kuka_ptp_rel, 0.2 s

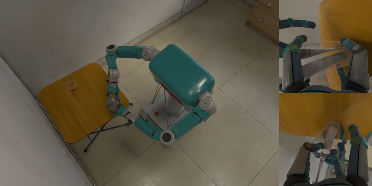R joints 48 67 -21 132 68 -83 -64, 485 -242 591, 36 29 -88, -59 81 2, 18, tips 0 -15 123, 75 0 122, 0 16 123, -75 0 122. L joints 84 15 -81 77 51 -2 59, 495 -226 533, 15 -96 -25, -72 7 -69, 105, tips 0 56 124, 65 0 123, 0 -62 124, -52 0 123. Torso joints 86. Camera 845 454 1971, -34 -38 -86, -77 64 2

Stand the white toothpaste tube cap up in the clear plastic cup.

R: PTP_REL {A1 -0.21, A2 -0.05, A3 -0.13, A4 0.00, A5 -0.26, A6 0.19, A7 -0.04}
R: GRIP(2.6)
L: GRIP(90.6)
